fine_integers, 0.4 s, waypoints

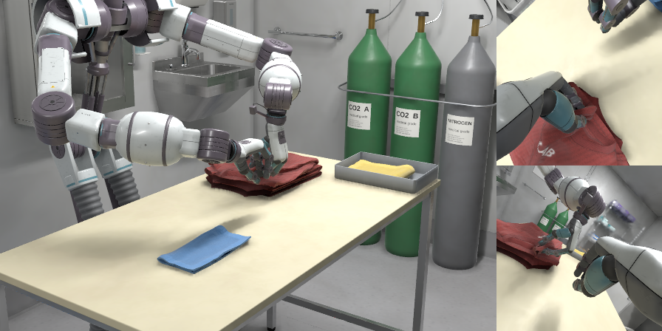R 739 -98 127, 5 49 -87, 9 86 49, 6, tips 21 44 153, 29 72 154, 6 71 155. L 620 64 85, -67 1 -74, -74 1 67, 8, tips 22 -41 153, 30 -70 155, 6 -69 155. Base. Camera 1875 -1728 764, -56 78 -29, 81 58 0
73936,-9788,12730,1581,30054,7940,644,2128,4440,15311,2933,7156,15420,590,7093,15478,62004,6434,8536,17802,-18061,-6980,834,2185,-4066,15334,2979,-6962,15495,590,-6917,15503,0,0,0

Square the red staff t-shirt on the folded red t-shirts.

73851,-9815,12724,1526,30071,8007,641,2163,4435,15290,2930,7149,15420,588,7126,15477,62446,6505,8136,17805,-18064,-6972,0,2163,-4875,15360,2984,-6072,15436,589,-6131,15512,-35,24,8
